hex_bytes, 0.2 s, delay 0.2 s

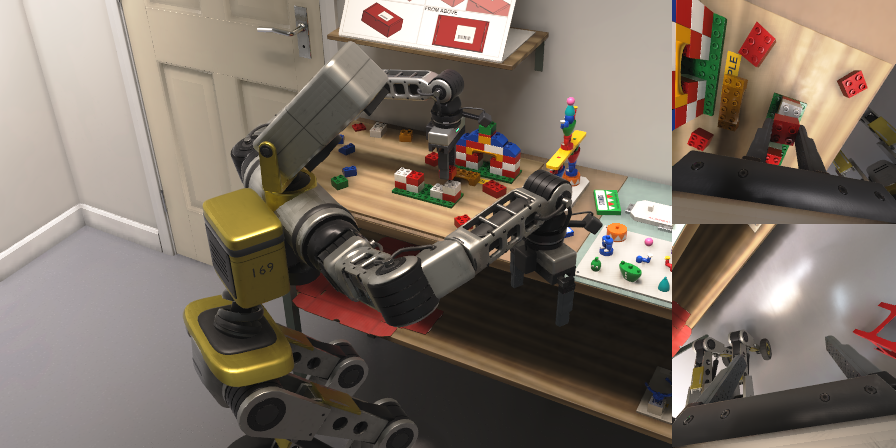R 274 915 1119, 0 100 0, 45 0 -89, 110. L 182 988 1691, 1 100 0, -45 0 -89, 31. Base. Camera 1074, -4 55 83, 100 8 0

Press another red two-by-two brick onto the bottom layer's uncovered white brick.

8008008008008008000007F68078987F97F8835CF7800800800
